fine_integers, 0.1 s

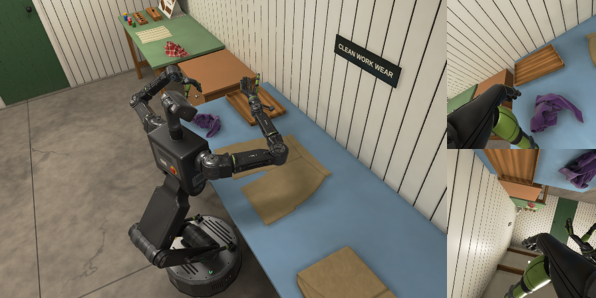R 592 32 414, 59 39 71, 13 82 -56, 96, tips 15 -12 123, 21 106 124, 4 106 125, -13 107 122, -28 104 102. L 400 355 269, 0 0 -100, -100 0 0, 96, tips 15 12 123, 21 -106 124, 4 -106 125, -13 -107 122, -28 -104 102. Base. Camera -627 -1136 1419, 47 58 -67, 72 -69 -9
59187,3159,41377,-5334,5839,-3104,9600,1503,-1205,12306,2110,10565,12424,397,10633,12532,-1253,10670,12162,-2815,10437,10222,39950,35509,26881,22201,-22185,0,9600,1509,1203,12307,2108,-10568,12423,401,-10621,12530,-1251,-10690,12154,-2811,-10438,10222,0,0,0

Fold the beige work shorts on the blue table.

63070,-1301,40171,-2963,10321,-2546,9600,1492,-1200,12307,2112,10562,12425,393,10631,12533,-1256,10666,12164,-2816,10434,10224,39945,35523,26863,22208,-22192,5,9600,1509,1203,12307,2108,-10568,12423,401,-10621,12530,-1251,-10691,12154,-2811,-10438,10221,-14,-9,1
